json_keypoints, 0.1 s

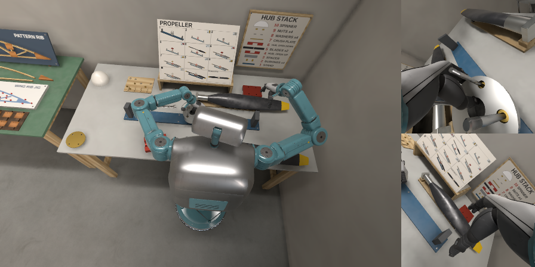R 453 -292 355, 0 0 -100, 97 26 0, 96, tips 15 -12 123, 21 106 124, 4 106 125. L 479 92 94, 4 8 -100, -2 100 8, 39, tips 16 -20 125, 22 -74 125, 4 -74 126. Base. Camera -271 63 1199, 47 0 -88, 8 -100 4
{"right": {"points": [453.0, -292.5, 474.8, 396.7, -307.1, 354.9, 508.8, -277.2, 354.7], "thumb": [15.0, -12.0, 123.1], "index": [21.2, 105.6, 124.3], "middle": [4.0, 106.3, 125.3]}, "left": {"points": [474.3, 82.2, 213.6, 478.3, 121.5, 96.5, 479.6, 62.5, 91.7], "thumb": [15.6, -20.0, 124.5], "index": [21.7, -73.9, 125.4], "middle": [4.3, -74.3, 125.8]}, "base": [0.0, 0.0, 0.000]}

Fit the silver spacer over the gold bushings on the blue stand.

{"right": {"points": [452.0, -292.9, 474.9, 395.7, -307.5, 355.0, 507.8, -277.7, 354.9]}, "left": {"points": [474.6, 78.8, 216.0, 478.2, 112.5, 98.8, 480.1, 69.0, 94.5], "thumb": [19.9, -56.8, 111.6], "index": [21.0, -51.4, 119.0], "middle": [4.2, -59.7, 121.4]}}
